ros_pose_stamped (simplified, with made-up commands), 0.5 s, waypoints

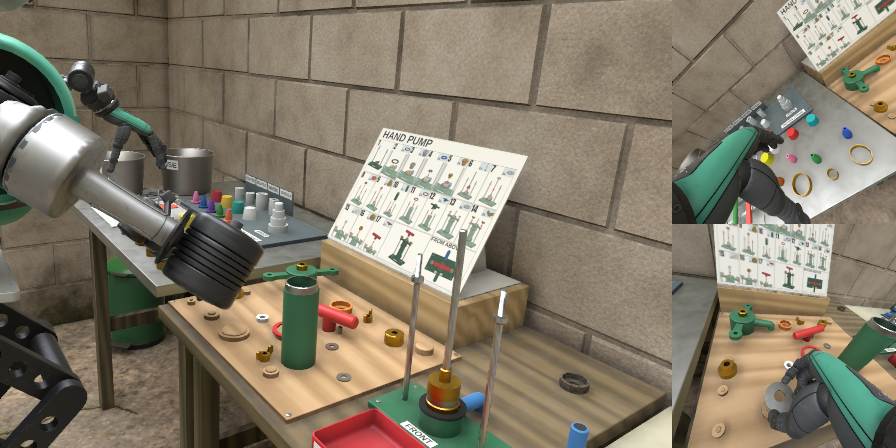R 412 -8 51, 23 32 -92, 83 -56 2, 25, tips 15 19 124, 15 74 125, 6 44 68, -10 41 61, -21 40 55. L 384 349 241, 0 0 -100, -100 0 0, 96, tips 15 12 123, 21 -106 124, 4 -106 125, -12 -107 122, -28 -104 102. Camera -24 -956 501, 58 77 -27, 81 -59 6
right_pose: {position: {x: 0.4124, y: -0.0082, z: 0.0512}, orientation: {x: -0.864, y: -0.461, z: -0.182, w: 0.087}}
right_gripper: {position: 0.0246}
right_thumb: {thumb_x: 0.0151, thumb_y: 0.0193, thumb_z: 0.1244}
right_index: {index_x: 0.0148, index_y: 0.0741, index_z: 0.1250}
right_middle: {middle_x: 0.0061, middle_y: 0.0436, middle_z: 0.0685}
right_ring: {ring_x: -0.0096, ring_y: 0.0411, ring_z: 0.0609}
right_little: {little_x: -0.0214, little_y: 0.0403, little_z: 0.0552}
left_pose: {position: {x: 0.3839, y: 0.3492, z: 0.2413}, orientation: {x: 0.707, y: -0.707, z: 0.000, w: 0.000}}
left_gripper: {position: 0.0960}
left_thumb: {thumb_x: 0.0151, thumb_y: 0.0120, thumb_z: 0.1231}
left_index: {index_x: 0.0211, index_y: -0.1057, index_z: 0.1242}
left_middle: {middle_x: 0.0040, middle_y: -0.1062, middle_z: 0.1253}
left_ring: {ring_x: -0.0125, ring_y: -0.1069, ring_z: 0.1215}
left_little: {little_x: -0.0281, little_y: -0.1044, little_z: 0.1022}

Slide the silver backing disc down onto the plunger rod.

right_pose: {position: {x: 0.4557, y: -0.1488, z: 0.1756}, orientation: {x: -0.902, y: -0.383, z: -0.189, w: 0.070}}
right_gripper: {position: 0.0097}
right_thumb: {thumb_x: 0.0152, thumb_y: 0.0242, thumb_z: 0.1237}
right_index: {index_x: 0.0153, index_y: 0.0704, index_z: 0.1247}
right_middle: {middle_x: 0.0060, middle_y: 0.0436, middle_z: 0.0687}
right_ring: {ring_x: -0.0097, ring_y: 0.0411, ring_z: 0.0611}
right_little: {little_x: -0.0210, little_y: 0.0402, little_z: 0.0554}
left_pose: {position: {x: 0.3840, y: 0.3487, z: 0.2413}, orientation: {x: 0.708, y: -0.707, z: 0.000, w: 0.000}}
